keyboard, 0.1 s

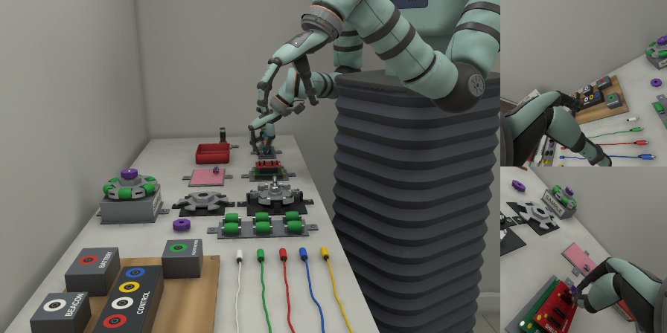R 21 338 1236, 0 100 -1, -100 0 3, 1, tips 13 29 104, 13 48 105, 5 38 52. L 58 129 754, 0 100 0, 86 0 51, 81, tips 13 10 103, 18 -89 104, 3 -90 105. Base. Camera 409, -1 29 96, 100 3 0

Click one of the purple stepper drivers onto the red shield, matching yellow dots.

R> f2 x1
